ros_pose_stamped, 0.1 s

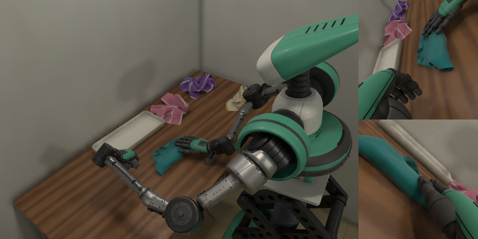R 419 50 757, 30 -3 -95, 95 -2 30, 30, tips 55 104 74, 27 144 97, 5 154 102, -18 145 97, -40 123 85. L 526 332 869, 2 -1 -100, -25 97 -1, 51, tips 14 -14 124, 20 -79 126, 4 -80 125, -13 -80 122, -28 -82 109. Base. Camera -70 814 1708, 46 -63 -62, -83 -56 -4
right_pose: {position: {x: 0.4187, y: 0.0500, z: 0.7571}, orientation: {x: 0.708, y: 0.689, z: 0.100, w: 0.118}}
right_gripper: {position: 0.0299}
right_thumb: {thumb_x: 0.0554, thumb_y: 0.1037, thumb_z: 0.0741}
right_index: {index_x: 0.0267, index_y: 0.1436, index_z: 0.0971}
right_middle: {middle_x: 0.0047, middle_y: 0.1535, middle_z: 0.1023}
right_ring: {ring_x: -0.0180, ring_y: 0.1450, ring_z: 0.0970}
right_little: {little_x: -0.0403, little_y: 0.1227, little_z: 0.0852}
left_pose: {position: {x: 0.5257, y: 0.3319, z: 0.8694}, orientation: {x: -0.128, y: 0.992, z: -0.004, w: 0.010}}
left_gripper: {position: 0.0510}
left_thumb: {thumb_x: 0.0144, thumb_y: -0.0136, thumb_z: 0.1242}
left_index: {index_x: 0.0204, index_y: -0.0794, index_z: 0.1256}
left_middle: {middle_x: 0.0038, middle_y: -0.0798, middle_z: 0.1252}
left_ring: {ring_x: -0.0127, ring_y: -0.0801, ring_z: 0.1220}
left_little: {little_x: -0.0276, little_y: -0.0819, little_z: 0.1091}
base: {forward: 0.0000, left: 0.0000, turn_left: 0.000}

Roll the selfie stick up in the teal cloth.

right_pose: {position: {x: 0.4269, y: 0.0505, z: 0.7557}, orientation: {x: 0.708, y: 0.689, z: 0.101, w: 0.118}}
right_thumb: {thumb_x: 0.0557, thumb_y: 0.1034, thumb_z: 0.0742}
right_index: {index_x: 0.0268, index_y: 0.1437, index_z: 0.0960}
right_middle: {middle_x: 0.0046, middle_y: 0.1533, middle_z: 0.1014}
right_ring: {ring_x: -0.0181, ring_y: 0.1450, ring_z: 0.0970}
left_pose: {position: {x: 0.5257, y: 0.3320, z: 0.8693}, orientation: {x: -0.127, y: 0.992, z: -0.004, w: 0.010}}
left_thumb: {thumb_x: 0.0143, thumb_y: -0.0129, thumb_z: 0.1241}
left_index: {index_x: 0.0212, index_y: -0.0797, index_z: 0.1252}
left_middle: {middle_x: 0.0042, middle_y: -0.0799, middle_z: 0.1255}
left_ring: {ring_x: -0.0128, ring_y: -0.0803, ring_z: 0.1220}
left_little: {little_x: -0.0272, little_y: -0.0815, little_z: 0.1089}
base: {forward: -0.0002, left: 0.0000, turn_left: 0.000}
